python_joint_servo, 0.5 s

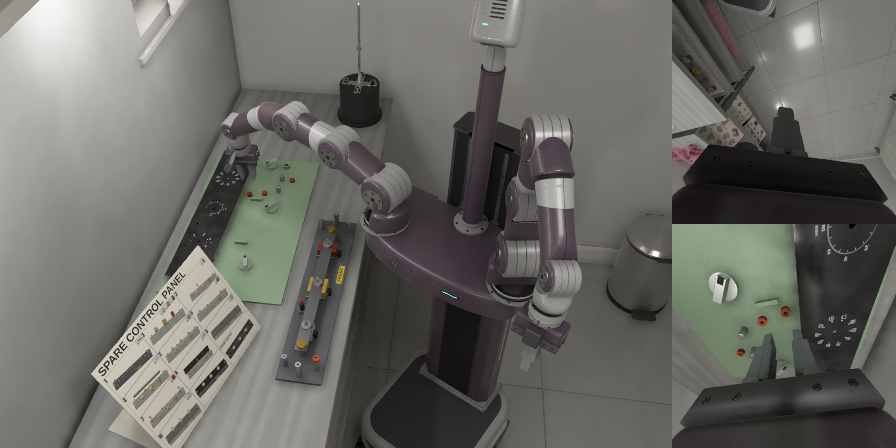R joints 90 67 5 51 -13 53 67, 18 -762 917, -18 -8 -98, 50 -87 -2, 26. L joints 39 -3 -7 139 12 42 -47, 287 329 1144, 22 0 -98, 0 100 0, 0. Torso joints 760. Base. Camera 1127 557 2309, -55 -47 -69, -63 78 -3
right.servo_j([1.575, 1.177, 0.093, 0.883, -0.224, 0.917, 1.172])
right.gripper.move(0.026)
left.servo_j([0.675, -0.058, -0.118, 2.424, 0.209, 0.737, -0.819])
left.gripper.move(0.000)
torso.move(0.760)
base.move(0.000, 0.000, 0.000)

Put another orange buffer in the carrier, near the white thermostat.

right.servo_j([1.582, 1.274, 0.082, 0.804, -0.237, 0.895, 1.174])
left.servo_j([0.673, -0.058, -0.118, 2.425, 0.206, 0.735, -0.816])
